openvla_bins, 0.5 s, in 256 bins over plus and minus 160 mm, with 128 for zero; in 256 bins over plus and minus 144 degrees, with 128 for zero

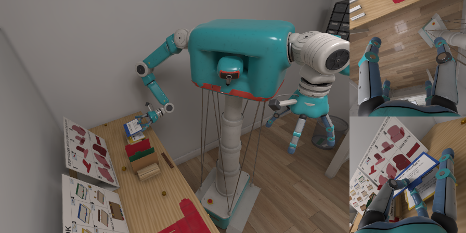R -225 46 1229, -87 47 -16, 29 74 61, 0, tips 0 -4 122, 85 0 118, 0 5 122, -79 0 120. L 329 43 524, 11 80 59, -80 -29 53, 126, tips 0 73 123, 73 0 123, 0 -73 123, -73 0 123. Base. Camera 851, -11 -80 -59

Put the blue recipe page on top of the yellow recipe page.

129 138 139 129 126 128 0 128 128 128 128 128 128 128 128 128 128 128 128 128 128 128 128 128 128 255 128 128 128 128 128 128 128 128 128 128 128 128 128 128 128
